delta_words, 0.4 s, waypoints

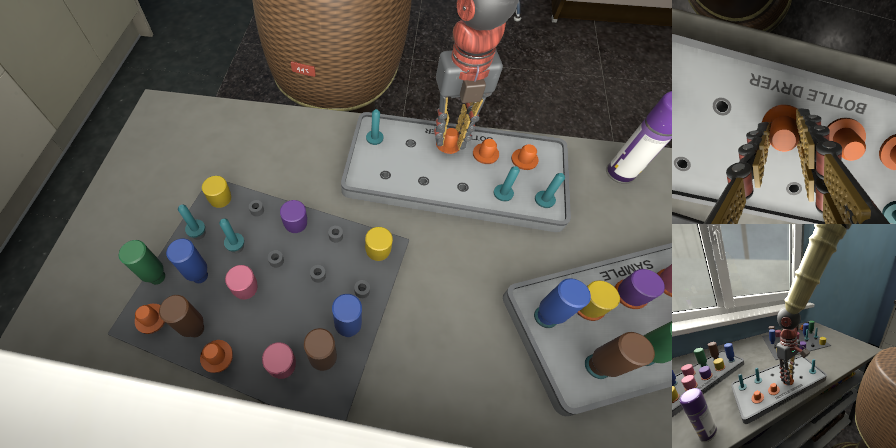R 196 647 575, 0 100 0, 100 0 8, 27. Base. Camera 711, -4 86 51, 100 4 0

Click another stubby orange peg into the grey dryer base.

R down 12 away 1 close 6 B500500500
